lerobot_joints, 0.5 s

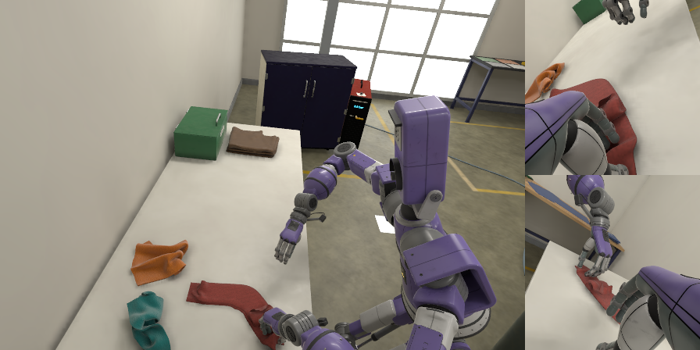R joints 96 74 -98 126 94 -16 -30, 401 -120 83, 15 31 -94, 40 85 34, 36, tips 15 21 124, 21 72 125, 4 72 125, -13 72 122. L joints 79 63 -77 118 65 -42 -1, 430 144 18, 0 0 -100, -56 83 0, 29, tips 15 -25 124, 21 -69 125, 4 -69 125, -12 -69 122. Torso joints 416. Base. Camera 531 742 991, -1 -84 -54, -99 -5 9
{"right_j1.pos": 96.4, "right_j2.pos": 74.0, "right_j3.pos": -98.3, "right_j4.pos": 126.3, "right_j5.pos": 93.7, "right_j6.pos": -15.8, "right_j7.pos": -29.8, "right_grip.pos": 37, "right_thumb_x.pos": 15.1, "right_thumb_y.pos": 21.3, "right_thumb_z.pos": 124.3, "right_index_x.pos": 21.0, "right_index_y.pos": 72.2, "right_index_z.pos": 125.1, "right_middle_x.pos": 3.9, "right_middle_y.pos": 72.2, "right_middle_z.pos": 125.2, "right_ring_x.pos": -12.6, "right_ring_y.pos": 72.5, "right_ring_z.pos": 121.6, "left_j1.pos": 78.8, "left_j2.pos": 62.5, "left_j3.pos": -76.9, "left_j4.pos": 117.9, "left_j5.pos": 65.1, "left_j6.pos": -42.4, "left_j7.pos": -0.6, "left_grip.pos": 30, "left_thumb_x.pos": 15.2, "left_thumb_y.pos": -25.1, "left_thumb_z.pos": 124.4, "left_index_x.pos": 21.0, "left_index_y.pos": -68.8, "left_index_z.pos": 125.1, "left_middle_x.pos": 4.1, "left_middle_y.pos": -69.0, "left_middle_z.pos": 125.2, "left_ring_x.pos": -12.4, "left_ring_y.pos": -69.4, "left_ring_z.pos": 122.0, "t1.pos": 416.2, "forward.pos": 0.0, "left.pos": 0.0, "turn_left.pos": 0.0}

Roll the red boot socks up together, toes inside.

{"right_j1.pos": 96.4, "right_j2.pos": 73.9, "right_j3.pos": -98.3, "right_j4.pos": 126.2, "right_j5.pos": 93.7, "right_j6.pos": -15.8, "right_j7.pos": -29.8, "right_grip.pos": 38, "right_thumb_x.pos": 15.0, "right_thumb_y.pos": 21.4, "right_thumb_z.pos": 124.3, "right_index_x.pos": 20.4, "right_index_y.pos": 72.7, "right_index_z.pos": 125.5, "right_middle_x.pos": 3.9, "right_middle_y.pos": 72.0, "right_middle_z.pos": 125.2, "right_ring_x.pos": -12.5, "right_ring_y.pos": 72.5, "right_ring_z.pos": 121.6, "left_j1.pos": 78.2, "left_j2.pos": 62.0, "left_j3.pos": -77.1, "left_j4.pos": 117.0, "left_j5.pos": 64.6, "left_j6.pos": -41.7, "left_j7.pos": -1.0, "left_grip.pos": 30, "left_thumb_x.pos": 15.4, "left_thumb_y.pos": -25.2, "left_thumb_z.pos": 124.7, "left_index_x.pos": 20.9, "left_index_y.pos": -68.9, "left_index_z.pos": 125.6, "left_middle_x.pos": 4.1, "left_middle_y.pos": -69.3, "left_middle_z.pos": 125.7, "left_ring_x.pos": -12.4, "left_ring_y.pos": -69.3, "left_ring_z.pos": 122.1, "t1.pos": 416.0, "forward.pos": 0.1, "left.pos": -0.2, "turn_left.pos": 0.0}
